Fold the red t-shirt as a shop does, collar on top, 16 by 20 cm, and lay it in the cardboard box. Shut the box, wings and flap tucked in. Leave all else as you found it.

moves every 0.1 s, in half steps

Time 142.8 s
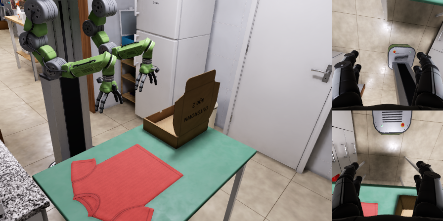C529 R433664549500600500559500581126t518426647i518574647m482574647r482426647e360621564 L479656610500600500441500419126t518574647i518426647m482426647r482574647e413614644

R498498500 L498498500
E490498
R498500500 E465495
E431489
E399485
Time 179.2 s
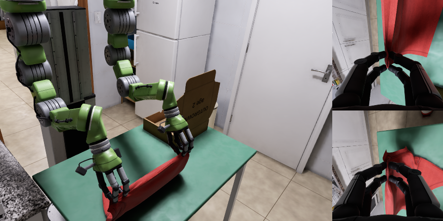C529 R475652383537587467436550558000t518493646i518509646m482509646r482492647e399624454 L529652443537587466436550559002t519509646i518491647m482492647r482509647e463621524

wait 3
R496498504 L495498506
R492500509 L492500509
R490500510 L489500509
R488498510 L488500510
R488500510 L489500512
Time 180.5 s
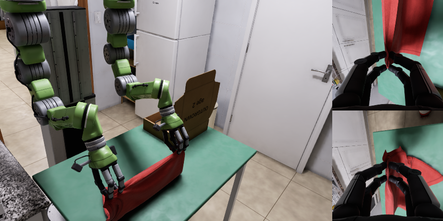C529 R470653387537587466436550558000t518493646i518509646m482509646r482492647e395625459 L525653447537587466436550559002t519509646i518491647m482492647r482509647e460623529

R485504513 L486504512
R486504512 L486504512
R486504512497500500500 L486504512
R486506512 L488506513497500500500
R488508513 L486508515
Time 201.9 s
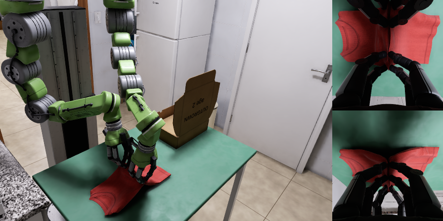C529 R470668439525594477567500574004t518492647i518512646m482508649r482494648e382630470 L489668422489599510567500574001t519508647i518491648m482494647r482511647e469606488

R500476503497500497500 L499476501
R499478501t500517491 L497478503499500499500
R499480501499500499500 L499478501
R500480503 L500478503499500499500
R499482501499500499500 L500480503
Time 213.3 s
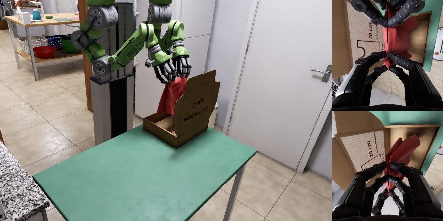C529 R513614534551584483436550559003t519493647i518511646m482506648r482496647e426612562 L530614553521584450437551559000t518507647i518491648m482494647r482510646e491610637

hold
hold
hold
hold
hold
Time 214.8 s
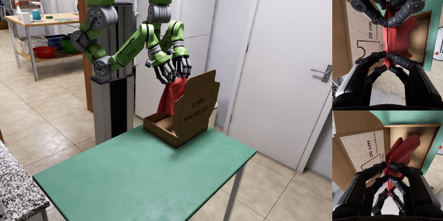C529 R513615533551584483437550559003t519493647i518511646m482506648r482496647e427613563 L531615552521584450437551559000t518507647i518491648m482494647r482510646e492610638

R508508491 L510508493
R508510491499500499500 L510508493499500499500
R511510491 L511510491
R511510491497500497500 L511510491497500497500
R511510491 L512510490
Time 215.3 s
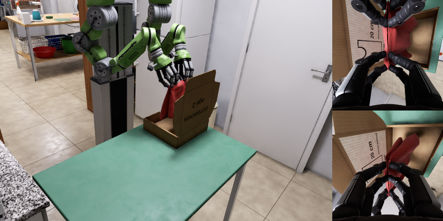C529 R516617530553583482437552558003t519493647i518511646m482506648r482496647e428614562 L534617549523583449438553558000t518507647i518491648m482494647r482510646e492612636

R512512490497500497500 L512512490
R514514488 L512514490497500497500
R514514488497500497500 L514514488
R514514488 L514514488497498497500
R515516490497500497500 L515514490
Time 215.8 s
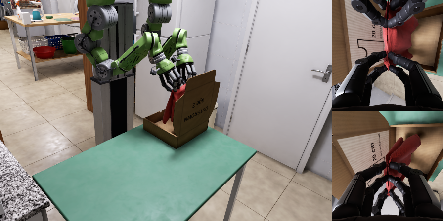C529 R521622527554582480438554557003t519493647i518511646m482506648r482496647e430617561 L538622546524582448438555557000t518507647i518491648m482494647r482510646e493614635

R514516488 L517516488497500497500
R514516488497498497500 L515516487
R515516487497500497500 L515516487497500497500
R515516487497500497500i500478489 L515516487497500497500
R514516485496500496500 L514516488496500496500
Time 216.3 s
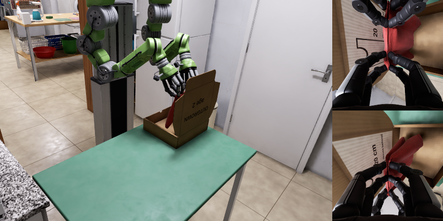C529 R525626523556580479439557555003t519493647i518511646m482506648r482496647e431619561 L542626542525580446440557556000t518507647i518491648m482494647r482510646e494616633

R514516488495500493500 L514516488496500496500
R514518488495500493500 L514518488494498495500
R512520490494500495500 L514518488494498495500
R511518488494500495500 L511518488494500495500
R512516487494500495500 L512518490494500495500
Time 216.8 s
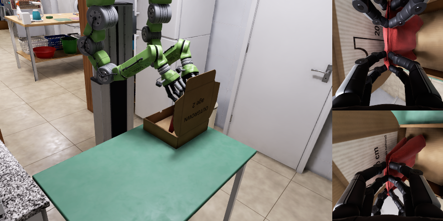C529 R529631519560576475442562553002t519492647i518511646m482506648r482496647e431622561 L547631538529576443442562553000t518507647i518491648m482494647r482510646e494619633

R512516487494500495500 L514516488494500495500
R512512490494500495500 L514512488494500495500
R514508488495500493500 L512510490494500495500
R514508488497500494500 L512508490494500495500
R511508488496500496500 L511506488497500494500
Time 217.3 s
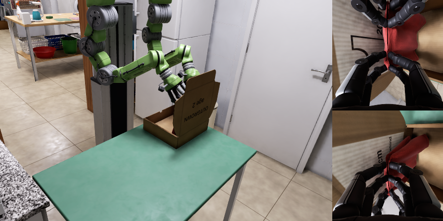C529 R533635515563572472445567550002t519492647i518511646m482506648r482496647e431624561 L551635534533572439445567550000t518507647i518491648m482494647r482510646e494621633

R511506488496500496500 L512504487497500494500
R511504488496500496500 L512504490496500496500
R512502490496500496500 L512504490496500496500
R510502493 L511502491496500496500
R508500494497500497500 L508502494
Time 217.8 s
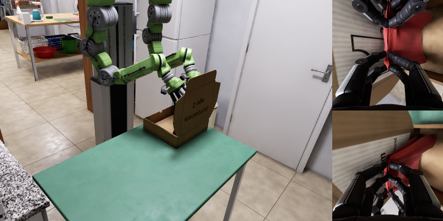C529 R537636512565570470447570548002t519492647i518511646m482506648r482496647e432624560 L554636531535569437448570548000t518507647i518491648m482494647r482510646e495622631

R504500496 L503500497
L500498500499500499500
hold
hold
hold
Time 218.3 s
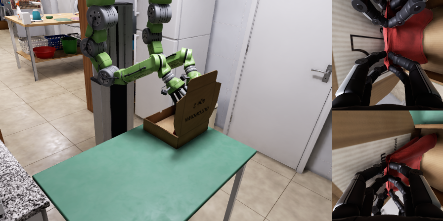C529 R537636511566569470448571548002t519492647i518511646m482506648r482496647e433625560 L555636531535569437448571548000t518507647i518491648m482494647r482510646e495622631

hold
hold
R499498499 L499498499
hold
hold
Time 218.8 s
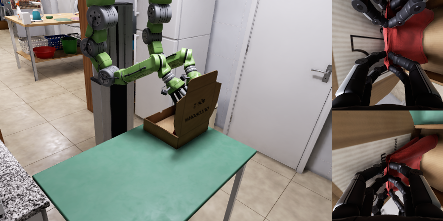C529 R537636511566569470448571548002t519492647i518511646m482506648r482496647e433625560 L555636530535569437448571548000t518507647i518491648m482494647r482510646e496622631

hold
hold
hold
hold
hold
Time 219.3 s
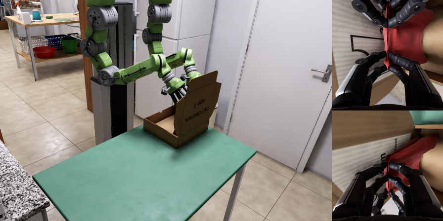C529 R537636511566569470448571548002t519492647i518511646m482506648r482496647e433625560 L555636530535569437448571548000t518507647i518491648m482494647r482510646e496622631

hold
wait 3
R496504502 L499502501
R496510502 L497508500
R497512500 L496512502
R497514500 L496512502
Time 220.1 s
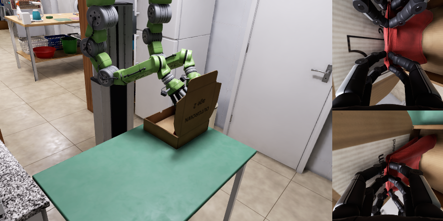C529 R537637511566569470448571548002t519492647i518511646m482506648r482496647e432625560 L554637530535569436448571548000t518507647i518491648m482494647r482510646e495623631

R497514500 L497512500
R497512500 L497512500
R497510500500498497500 L497512503
R497510503 L497510503
R496508504501500501500 L497508503503500503500
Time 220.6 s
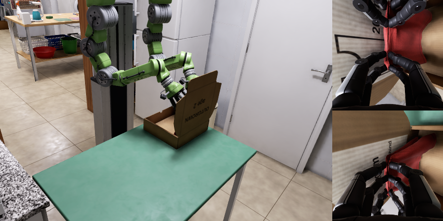C529 R537641511567568470448571547002t519492647i518511646m482506648r482496647e430626561 L554641530535569437448571548000t518507647i518491648m482494647r482510646e495623633

R496506504503500503500 L496506504504500504500
R493504505504500504500 L493504507504498504500
R489504509505500507500 L489502509504498504500
R486502512505500507500 L486502512506500505500
R484502515506500505500 L484502515505500507500
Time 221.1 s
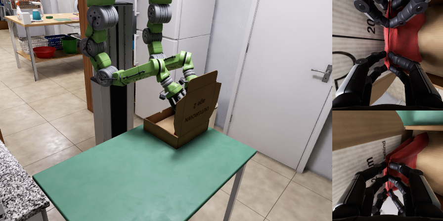C529 R535643513563573473445567550002t519492647i518511646m482506648r482496647e430625561 L552643532533573440445566550000t518507647i518491648m482494647r482510646e495623632

R482500516506500505500 L481502518505500507500
R481502518505500507500 L481502518506500505500
R481504518505500507500 L482502516507500507500
R482504516507500507500 L482504516507500507500
R485504513507500507500 L484504515506500508500
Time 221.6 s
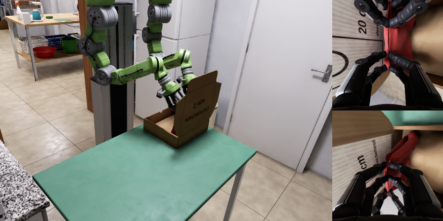C529 R530644517559577477442561554002t519492647i518511646m482506648r482496647e429625562 L547644536528578444441560554000t518507647i518491648m482494647r482510646e494622634

R486506512506500508500 L486504512506500508500
R486506512506500508500 L486506512506500508500
R488506513506500508500 L488506513507500507500
R488506510507500507500 L488506513507500507500
R488506510507498507500 L488506510507500507500
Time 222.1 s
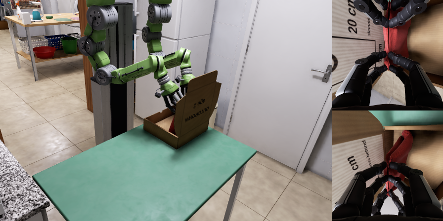C529 R527646520554582482438553557002t519493647i518511646m482506648r482496647e429624562 L544646539523583449437552557000t518507647i518491648m482494647r482510646e494621634

R488508510506498508500 L488508510506500508500
R489508512506500508500 L488508510506500508500
R489508512507500507500 L489508512507500507500
R488510510507500507500 L489508512507500507500
R488510510506500508500 L488508510506500508500e501502496
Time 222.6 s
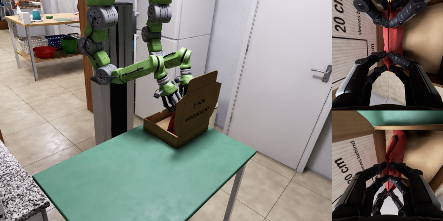C529 R524649523548587488434545560002t519493647i518511646m482506648r482496647e429623561 L541648542517587454434544560000t518507647i518491648m482494647r482510646e494620633

R489508509506500508500 L489510509506500508500e503504494
R489508509507500507500 L489510509507500507500
R489510509507500507500 L490510510507500507500
R489512512506500508500 L488510510506500508500
R489510512506500508500 L488508510506500508500
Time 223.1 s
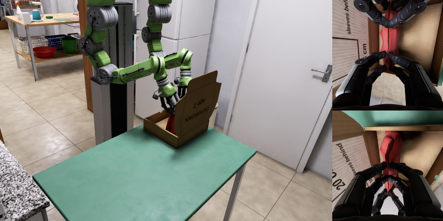C529 R521652525542591493431537563003t519493646i518512646m482506648r482496647e430623561 L539651544511591460431536563000t518507647i518491648m482494647r482510646e495620632

R488510510506500508500 L489510512507500507500
R489510509507500507500 L490510510507500507500
R489510509507500507500 L490510510507500507500
R489510509506500508500 L489510509506500508500
R489510509506500508500 L489510509506500508500
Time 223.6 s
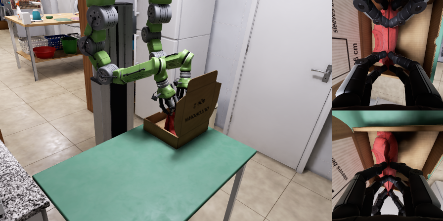C529 R519654527536593498429529565003t519493646i518512646m482506648r482496647e431622560 L536654546505594465429528565000t518507647i518491648m482494647r482510646e495619632

R490510510507500507500 L490510510506500508500
R490510510506500505500 L490510510507500507500
R490510510505500507500 L489510509506500505500
R489512509506500508500 L489510509506500505500
R489510509507500507500 L490510510506500508500
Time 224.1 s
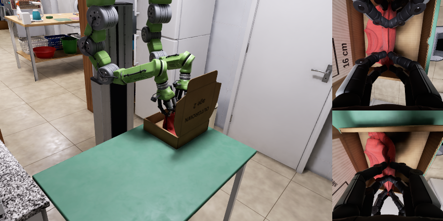C529 R516658530530595503428520566002t519493646i518512646m482506648r482496647e432622560 L534657549499596470428520566000t518507647i518491648m482494647r482510646e496618631

R490510507506500505500 L490510510506500508500
R492510509506498505500 L492510509506500505500
R492510509506498505500 L490510507506500505500
R490510507505500507500 L490510507506500505500
R490510507505500507500 L492510509504500504500
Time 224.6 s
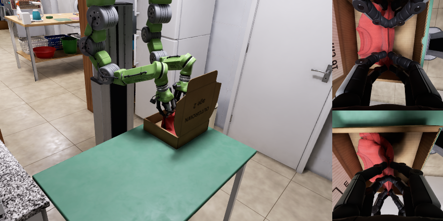C529 R514661532524597509427512567002t519493646i518512646m482506648r482496647e433622560 L531661551493597476427511567000t518507647i518491648m482494647r482511646e496617630

R492510509506500505500 L492510509503500506500
R492510509506500505500 L492510509505500507500
R492510506503500506500 L492508506506500505500
R493508505503500506500 L493508505504500504500
R492508506504500504500 L493508505504500504500
